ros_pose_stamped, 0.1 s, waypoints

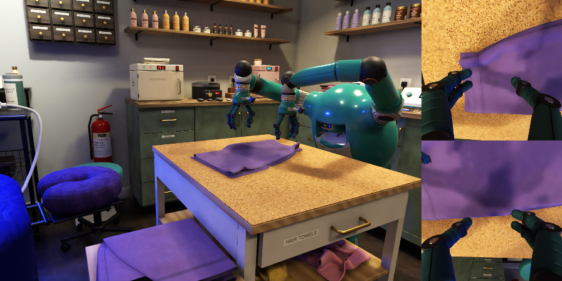R 638 -103 895, 0 0 -100, 100 0 0, 69, tips 0 -44 145, 12 42 146, -12 42 146. L 480 7 855, 1 0 -100, 100 0 1, 68, tips 0 43 146, 12 -42 146, -12 -42 147. Base. Camera 1409 848 1102, -53 -82 -22, -84 54 1
right_pose: {position: {x: 0.6382, y: -0.1032, z: 0.8952}, orientation: {x: -0.708, y: -0.706, z: -0.002, w: 0.001}}
right_gripper: {position: 0.0689}
right_thumb: {thumb_x: 0.0000, thumb_y: -0.0438, thumb_z: 0.1453}
right_index: {index_x: 0.0115, index_y: 0.0421, index_z: 0.1464}
right_middle: {middle_x: -0.0115, middle_y: 0.0422, middle_z: 0.1463}
left_pose: {position: {x: 0.4797, y: 0.0073, z: 0.8547}, orientation: {x: 0.707, y: 0.708, z: 0.004, w: 0.004}}
left_gripper: {position: 0.0685}
left_thumb: {thumb_x: 0.0000, thumb_y: 0.0432, thumb_z: 0.1457}
left_index: {index_x: 0.0115, index_y: -0.0424, index_z: 0.1464}
left_middle: {middle_x: -0.0115, middle_y: -0.0423, middle_z: 0.1466}
base: {forward: 0.0000, left: 0.0000, turn_left: 0.000}

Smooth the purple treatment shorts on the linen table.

right_pose: {position: {x: 0.6701, y: -0.0994, z: 0.8735}, orientation: {x: -0.709, y: -0.706, z: -0.003, w: -0.002}}
right_gripper: {position: 0.0694}
right_thumb: {thumb_x: 0.0000, thumb_y: -0.0437, thumb_z: 0.1453}
right_index: {index_x: 0.0115, index_y: 0.0410, index_z: 0.1465}
right_middle: {middle_x: -0.0115, middle_y: 0.0410, middle_z: 0.1464}
left_pose: {position: {x: 0.4653, y: -0.0124, z: 0.8159}, orientation: {x: 0.707, y: 0.707, z: 0.002, w: -0.001}}
left_thumb: {thumb_x: 0.0000, thumb_y: 0.0428, thumb_z: 0.1457}
left_index: {index_x: 0.0115, index_y: -0.0428, index_z: 0.1464}
left_middle: {middle_x: -0.0115, middle_y: -0.0426, middle_z: 0.1466}
base: {forward: 0.0000, left: -0.0001, turn_left: 0.000}
